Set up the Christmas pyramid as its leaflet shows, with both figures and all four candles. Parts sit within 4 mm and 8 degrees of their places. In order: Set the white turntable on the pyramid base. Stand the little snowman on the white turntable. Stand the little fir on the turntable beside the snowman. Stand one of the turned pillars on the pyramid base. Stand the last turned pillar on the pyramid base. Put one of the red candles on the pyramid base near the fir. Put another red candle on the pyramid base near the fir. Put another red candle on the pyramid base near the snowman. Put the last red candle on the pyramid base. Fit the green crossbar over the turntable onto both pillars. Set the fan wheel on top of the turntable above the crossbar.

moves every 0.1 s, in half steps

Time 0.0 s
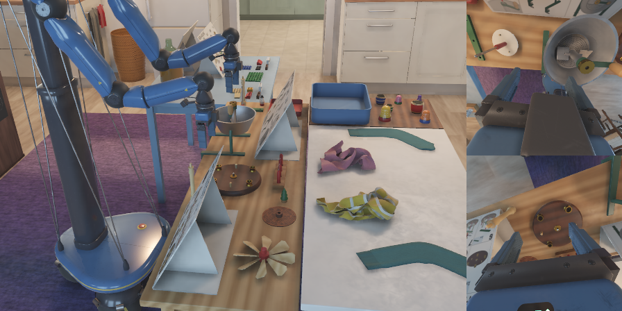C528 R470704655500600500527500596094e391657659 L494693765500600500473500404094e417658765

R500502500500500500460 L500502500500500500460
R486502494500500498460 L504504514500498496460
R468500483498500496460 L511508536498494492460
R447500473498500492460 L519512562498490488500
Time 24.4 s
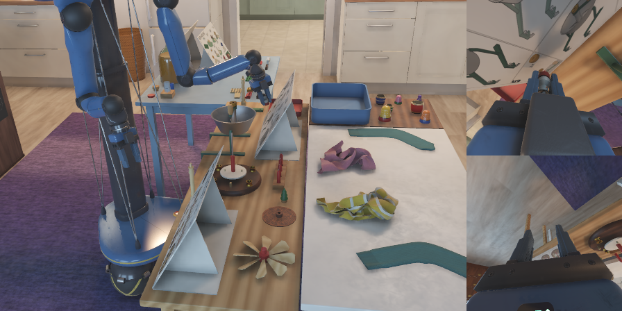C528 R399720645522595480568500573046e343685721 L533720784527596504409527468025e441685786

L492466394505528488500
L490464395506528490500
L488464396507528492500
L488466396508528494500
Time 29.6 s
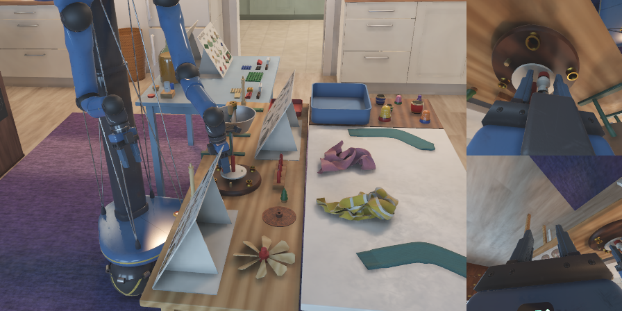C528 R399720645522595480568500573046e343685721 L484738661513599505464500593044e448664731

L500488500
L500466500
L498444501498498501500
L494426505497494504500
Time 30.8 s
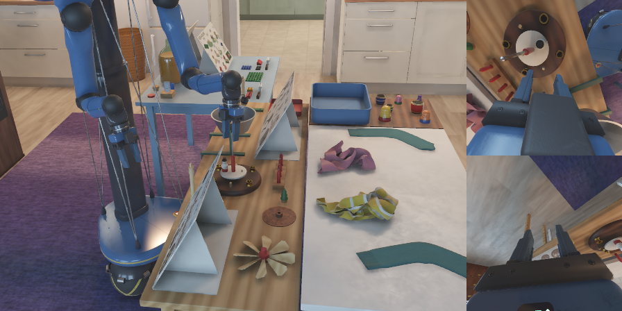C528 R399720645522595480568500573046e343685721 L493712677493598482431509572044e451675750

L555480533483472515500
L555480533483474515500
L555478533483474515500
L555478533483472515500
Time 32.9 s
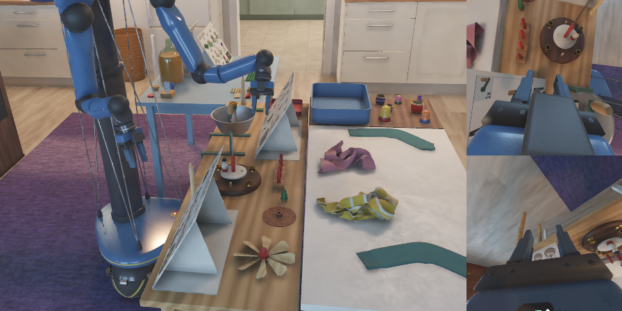C528 R406720645523595482561500579046e344685716 L522699705489582444402500518044e460676769

B501485548
B501483555
B501481560
B501479566
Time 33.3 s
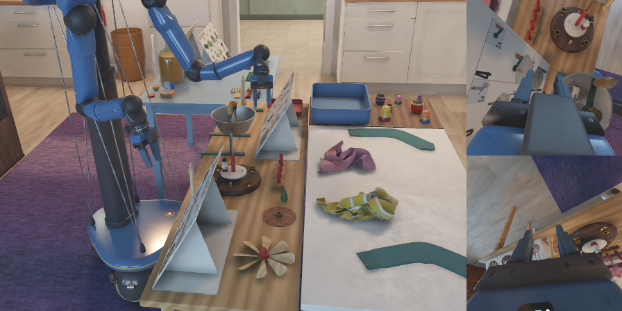C528 R421720646526595486547500588046e347685706 L525699726499582443400500501044e453676777

B502477571
B502476575
B502476578
B502475581
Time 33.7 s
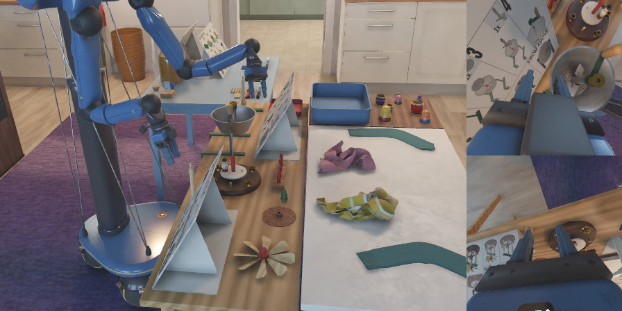C528 R440720651529595493525500597046e354685693 L522699753512582445402500478044e441676786

B503474581
B502474581
B502475581
B502475580
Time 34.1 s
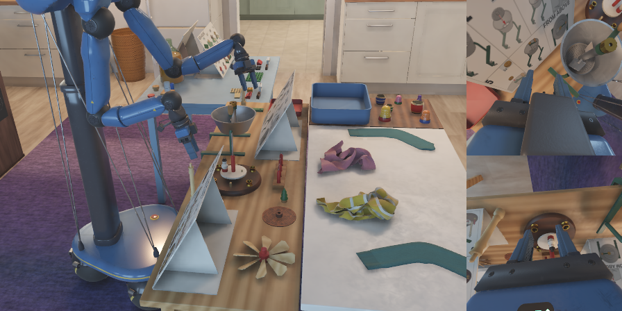C528 R459720662530595500500500600046e364685681 L513699780526582450411500454044e426676793

B502476577
B502477574
B502478570
B502479565
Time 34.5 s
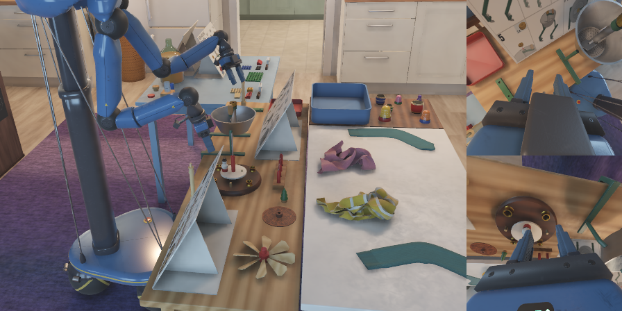C528 R473720675529595506478500598046e377685672 L500699803536582456423500436044e411676795

B501481560
B501483554
B501486546
B501488539
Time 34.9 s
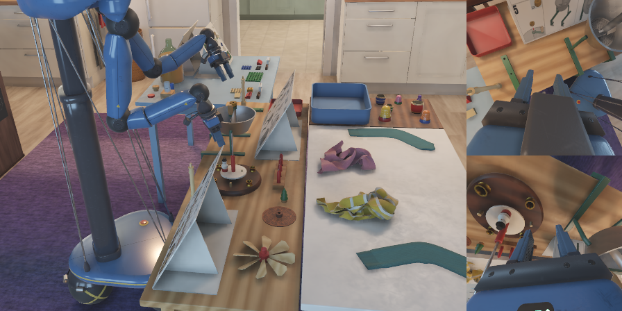C528 R481720686528595511463500593046e387685668 L487699816543582463434500425044e401676795

B500490531
B500493523
B500496515
hold
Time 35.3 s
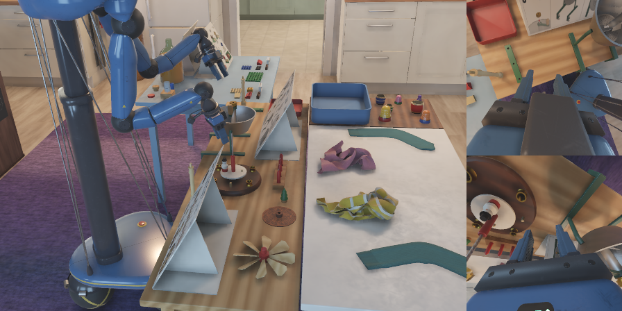C528 R483720690527595513458500591046e391685667 L482699821545582465439500421044e396676794

hold
hold
hold
hold
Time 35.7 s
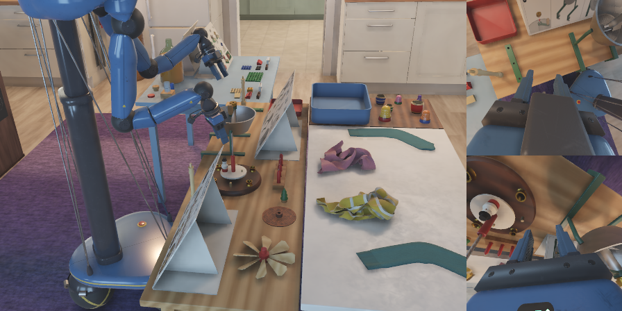C528 R483720691527595513458500591046e391685667 L482699821545582465439500421044e395676794

R521502492500508500500
R546504482500518500500
R569504473500528500500
R582504468500534500500
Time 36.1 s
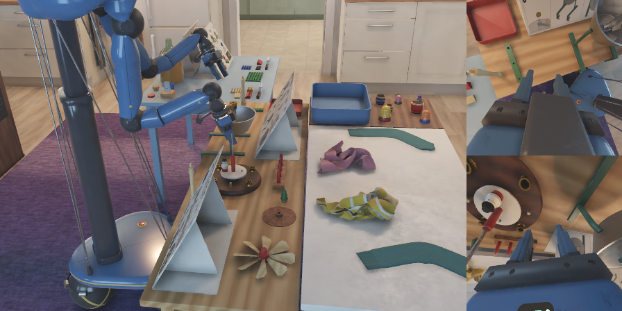C528 R494721686529595508472500596046e399686669 L482699821545582465439500421044e395676794

R589504466500536500500
R588504463500538500500
R585502458499538499500
R584502454499536499500
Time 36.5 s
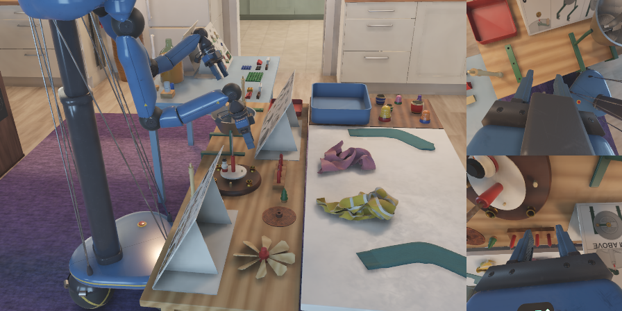C528 R514721678529596500501500600046e417686671 L482699821545582465439500421044e395676794

R579502447500536500500
R573502439500536500500
R562504430499538499500
R552504420499538499500
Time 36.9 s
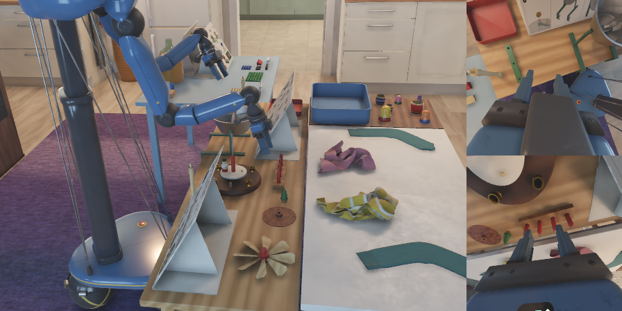C528 R529722664528596492529500596046e433683670 L482699821545582465439500421044e395676794

R541504414500536500500
R533502412500536500500
R525502408499536499500
R520504405499536499500
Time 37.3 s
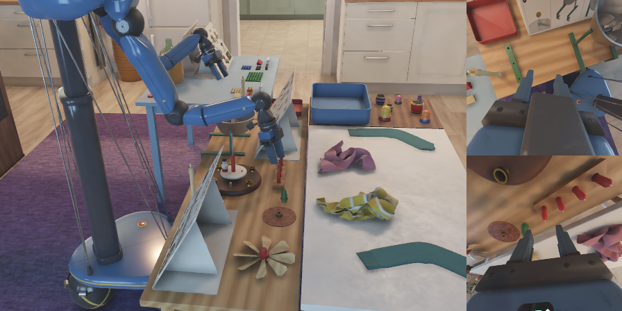C528 R536722644525596484554500584046e442679665 L482699821545582465439500421044e395676794

R514510406500536500500
R514518408500536500500
R512528420499534499500
R509538436499530499500
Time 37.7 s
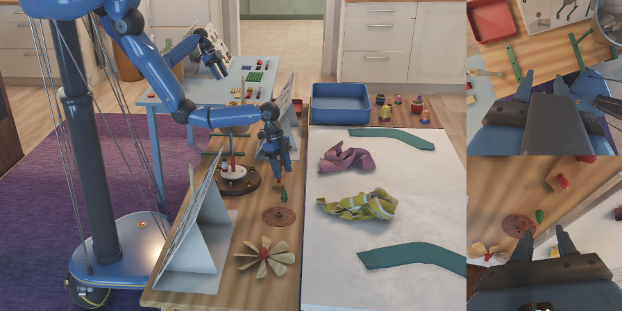C528 R539727625520596478574500567046e450675659 L482699821545582465439500421044e395676794

R505540461500524500500
R502536483500516500500
R500522494499508499500
hold
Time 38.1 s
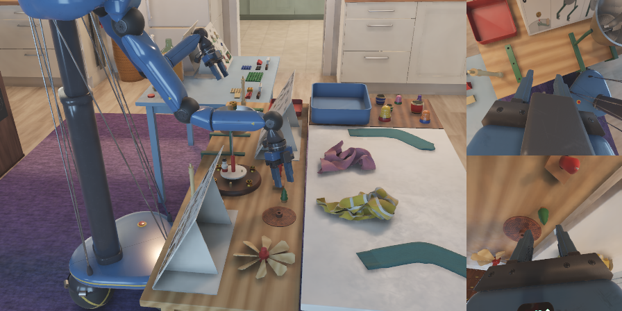C528 R540733621518596476581500559046e453673657 L482699821545582465439500421044e395676794

hold
R500502500500500500500
hold
R501506501
R501526501
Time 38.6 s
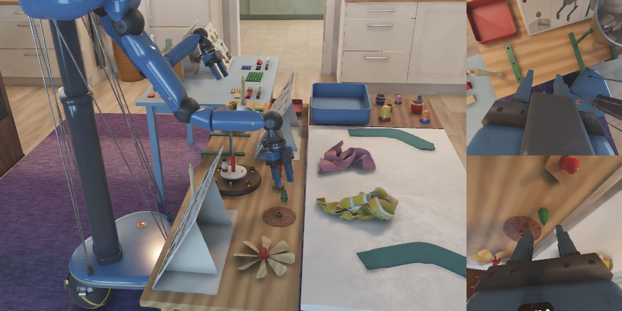C528 R540733621518596476581500559046e453673657 L482699821545582465439500421044e395676794

R501548501
R500566503
R500572503
R501558501
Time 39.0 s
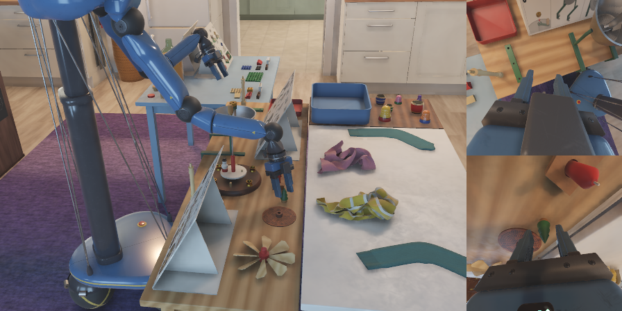C528 R540746622517596476581500559046e455672657 L482699821545582465439500421044e395676794

R500538500500500500500
R500518500
hold
hold
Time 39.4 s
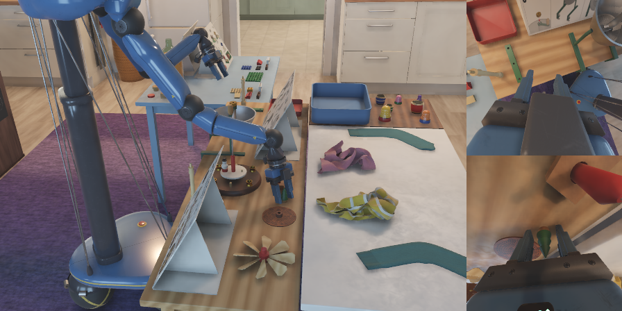C528 R540750622517596476581500559046e456671656 L482699821545582465439500421044e395676794

hold
R500502500500500500474
hold
hold
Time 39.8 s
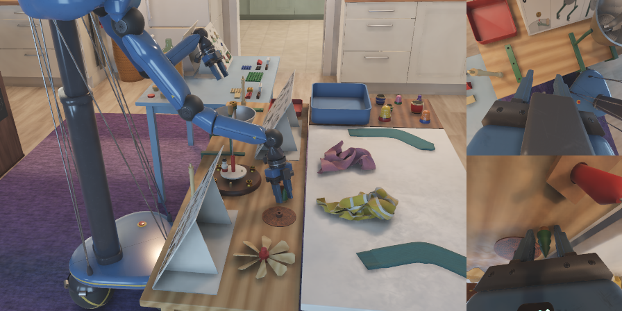C528 R540750622517596476581500559032e456671656 L482699821545582465439500421044e395676794

hold
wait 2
R500502500500500500492
R501494499500506500500
R501482499500512500500
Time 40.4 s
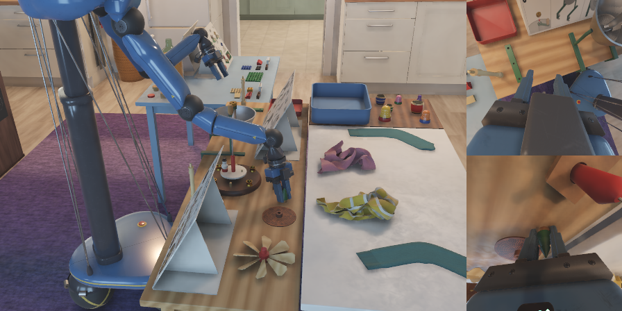C528 R540750622517596476582500558026e456671656 L482699821545582465439500421044e395676794

R500472500500522500500
R497466500500530500500
R497464500500534500500
R499464499500536500500
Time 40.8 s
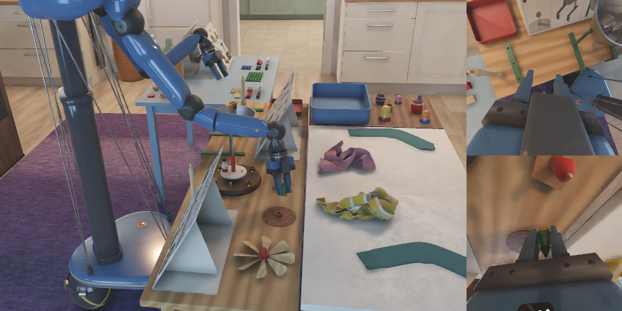C528 R539742622512596473592500540026e457671657 L482699821545582465439500421044e395676794

R500464500500536500500
R499464501501536501500
R500462503500536503500
R500462503499534501500
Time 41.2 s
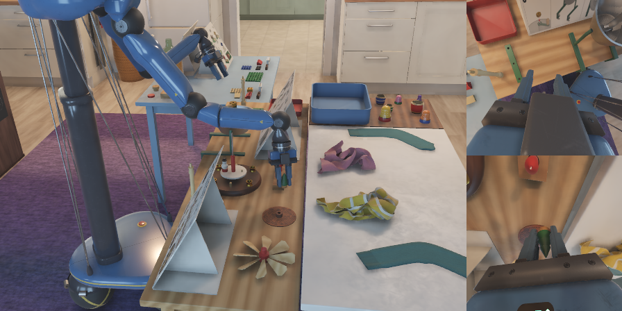C528 R539733622504596471599500513026e460669657 L482699821545582465439500421044e395676794

R499464504500534500500
R500464506500534500500
R502464507500536500500
R503464508500536500500
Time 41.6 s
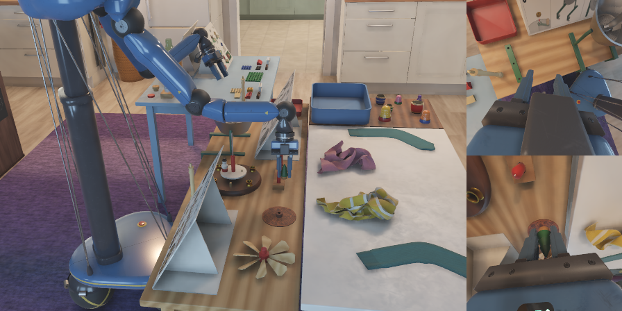C528 R539725623496596471599500486026e464666658 L482699821545582465439500421044e395676794

R505464510500534500500
R504466511500534500500
R504466514500536500500
R507468517501536501500
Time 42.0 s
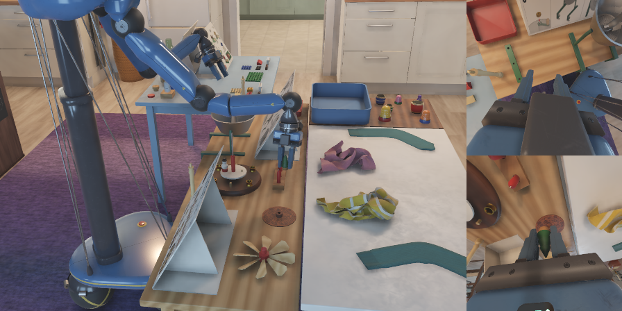C528 R540717626489596473592500460026e469662658 L482699821545582465439500421044e395676794

R510470519501534501500
R510472522500534500500
R510474525500536500500
R512476526500534500500
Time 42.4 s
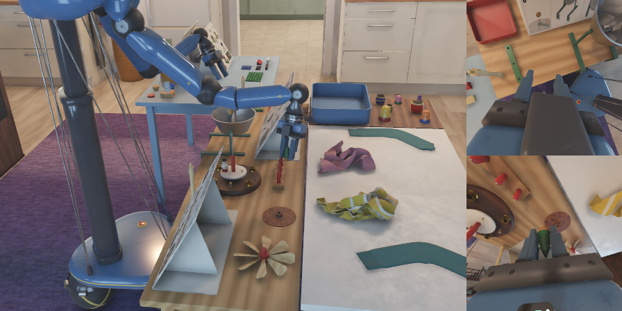C528 R542710631481596477578500437026e474656658 L482699821545582465439500421044e395676794

R513480525500530500500
R511488521500526500500
R508498515500520500500
R503504508500514500500
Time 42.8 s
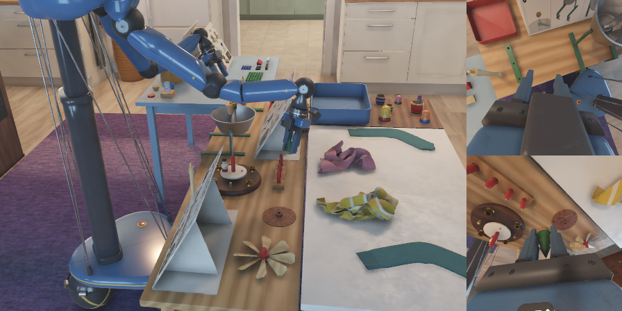C528 R545707635477596481564500423026e479650659 L482699821545582465439500421044e395676794

R502506504
hold
hold
hold
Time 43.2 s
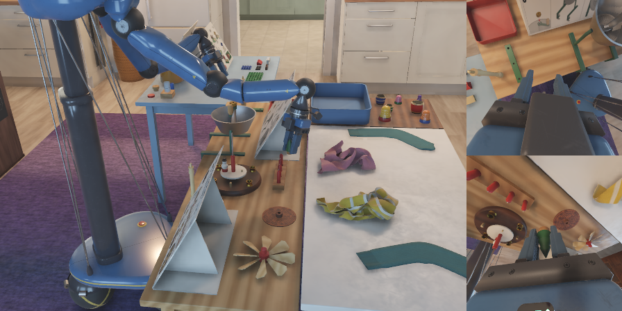C528 R545707636477596482562500421026e480650659 L482699821545582465439500421044e395676794

B501503499
B503510494
B506521488
B510533481
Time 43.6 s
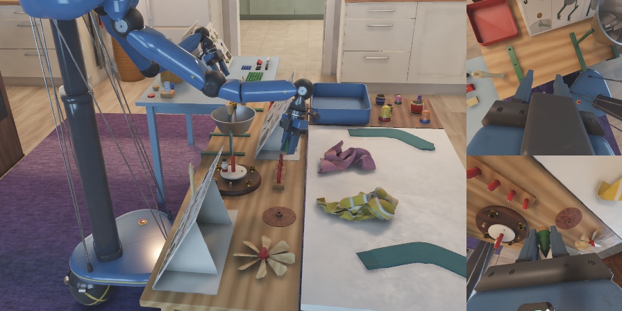C528 R542708637476596483559501420026e478650661 L484699823544583465437500422044e396676798

B513543476
B516550471
B518555468
B519559465
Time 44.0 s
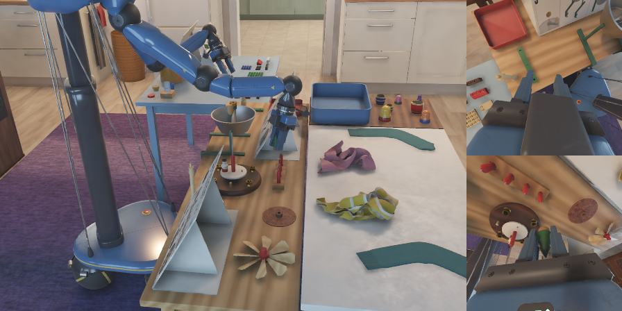C528 R532707646475596485552500415026e471650674 L491699837540582460430500428044e401676818

R501504498 B519561464
B519561464
B519558466
B517553469
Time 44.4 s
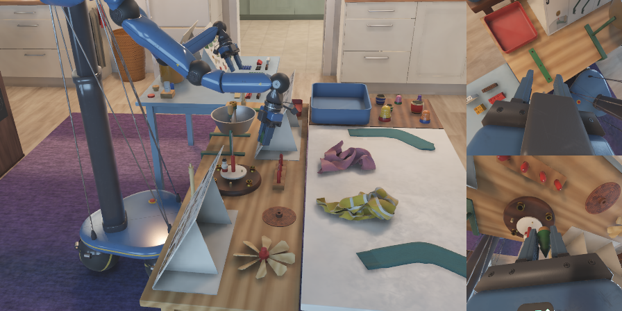C528 R521707656473596487543500409026e463650691 L501699851536582456423500436044e410676841

B515546473
B512538477
B508528483
B505517490
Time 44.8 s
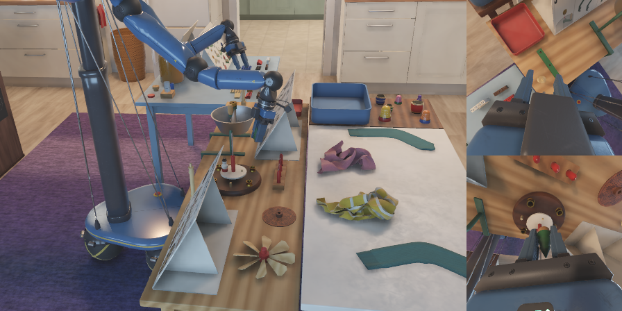C528 R516707662472595489537500407026e459650702 L508700858533582454419499441044e417676855

hold
hold
hold
hold
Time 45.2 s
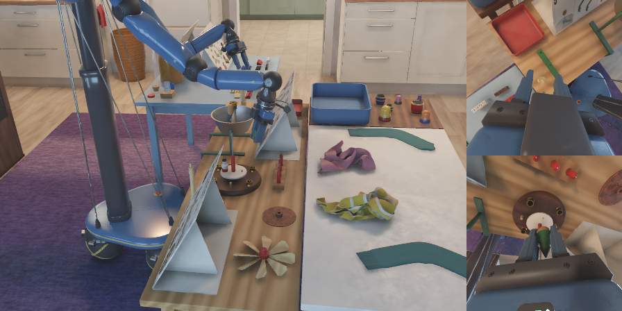C528 R515708661472596489537500407026e459650703 L508699857533583454419500442044e418676857

hold
hold
hold
hold
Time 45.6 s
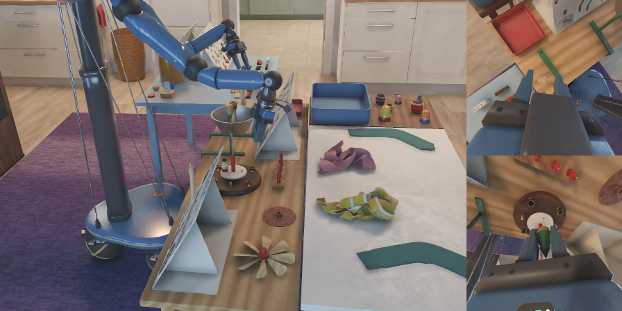C528 R515707662472596489537500407026e459650703 L508699858533582454419500441044e417676857

hold
R485518495 L499506497504494502500
R468534492 L501512498505488504500
R449558485 L501516498507482508500
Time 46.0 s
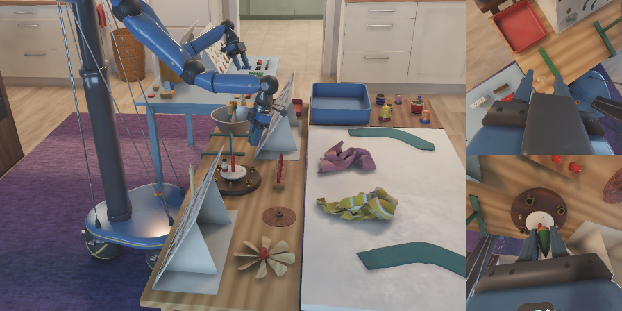C528 R511712661473596489537500407026e457653703 L508701857534584458423499437044e417677856

R440574483 L502518496509476509500
R448580485 L500518496509476509500
R466574488 L500516496509480509500
R483558494 L501514498508484506500
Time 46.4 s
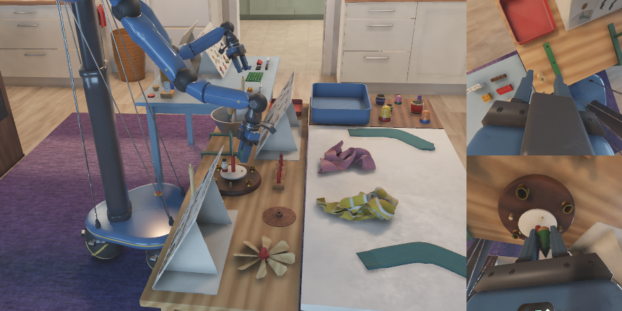C528 R501728658472595490536500407026e449661703 L508704857534589470434500425044e416678853

R494544499 L501512498505488504500
R500524500
hold
R500500500500502500500
